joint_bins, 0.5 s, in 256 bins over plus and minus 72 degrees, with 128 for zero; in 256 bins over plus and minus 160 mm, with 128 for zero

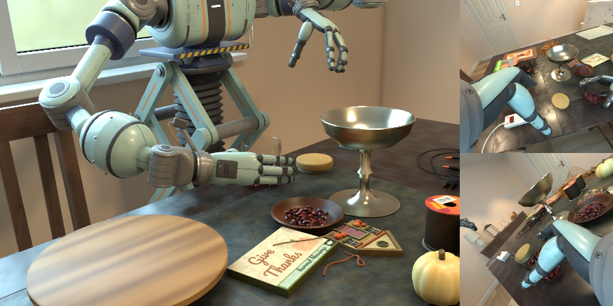R joints 29 53 -40 77 145 -53 -18, 539 -247 51, -23 94 -26, 97 25 2, 96, tips 15 -12 123, 21 103 125, 4 106 125, -13 107 122. L joints 92 28 -84 123 54 -84 108, 484 -24 215, 3 -35 -94, -100 -9 0, 96, tips 15 12 123, 21 -101 126, 4 -106 125, -13 -107 122. Torso joints 325. Camera 1209 -925 385, -72 62 -31, 67 74 -5

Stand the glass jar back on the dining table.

132 129 131 117 129 116 128 255 128 128 128 128 128 128 128 128 128 128 128 128 128 128 128 128 128 128 128 255 128 128 128 128 128 128 128 128 128 128 128 128 128
